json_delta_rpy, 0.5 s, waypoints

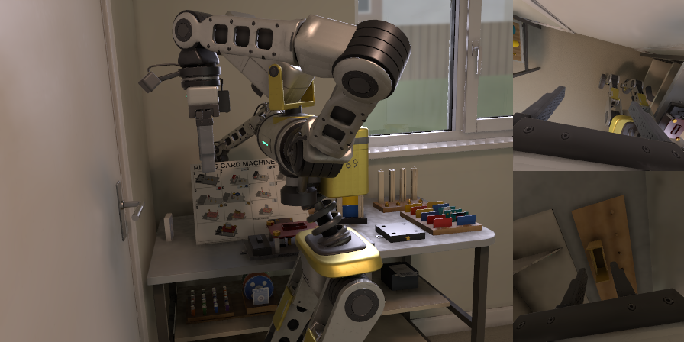R 178 -688 854, 0 0 -100, -4 -100 0, 40. L 269 301 1179, 0 0 -100, 0 -100 0, 110. Base. Camera 293 1032 1293, -15 -97 -19, -99 16 -6

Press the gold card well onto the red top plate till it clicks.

{"right": {"position": {"x": 0.0, "y": 0.0, "z": -25.0}, "rotation": {"roll": -0.1, "pitch": -0.1, "yaw": 0.3}}, "left": {"position": {"x": -0.7, "y": 0.0, "z": 0.3}}, "base": {"forward": -0.4, "left": 0.0, "turn_left": 0.0}}
